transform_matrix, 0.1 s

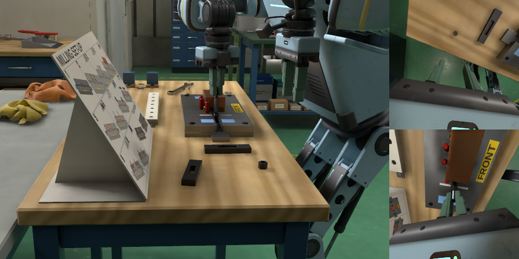R 376 90 101, 0 0 -100, -97 -23 0, 8. L 301 404 162, 0 0 -100, 0 -100 0, 44. Base. Camera 734 1282 375, -23 -93 -30, -97 24 2
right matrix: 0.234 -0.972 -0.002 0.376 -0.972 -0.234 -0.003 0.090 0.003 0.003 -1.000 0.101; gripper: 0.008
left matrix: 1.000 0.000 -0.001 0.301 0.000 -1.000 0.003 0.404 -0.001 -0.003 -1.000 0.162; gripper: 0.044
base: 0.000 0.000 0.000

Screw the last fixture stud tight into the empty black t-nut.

right matrix: -0.275 -0.962 -0.004 0.376 -0.962 0.275 -0.002 0.090 0.003 0.003 -1.000 0.102; gripper: 0.005
left matrix: 1.000 0.000 -0.001 0.301 0.000 -1.000 0.003 0.404 -0.001 -0.003 -1.000 0.163
